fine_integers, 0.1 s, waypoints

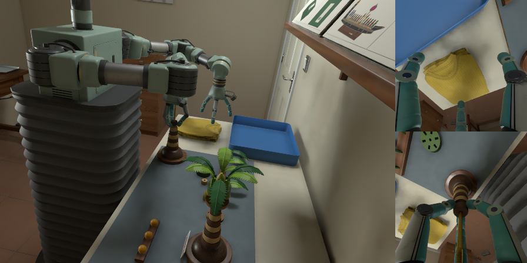R 333 117 175, 1 -1 -100, -100 -1 -1, 23, tips 0 -21 147, 17 10 147, -16 8 146. L 480 363 139, 0 0 -100, 0 -100 0, 142, tips 0 82 147, 71 -41 147, -71 -41 147. Base. Camera 571 -909 648, -12 89 -43, 98 18 10
33319,11732,17505,22348,-22078,234,2276,0,-2072,14654,1681,996,14678,-1580,839,14631,47998,36273,13925,-31382,-13,-30,14210,0,8201,14657,7109,-4105,14653,-7108,-4104,14653,0,0,0

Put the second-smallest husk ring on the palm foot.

33240,11731,17381,22346,-22091,236,2581,0,-2272,14654,1881,1096,14678,-1780,939,14631,47996,36292,13919,-31423,-16,6,14210,0,8201,14656,7110,-4105,14652,-7110,-4105,14652,4,-7,-2
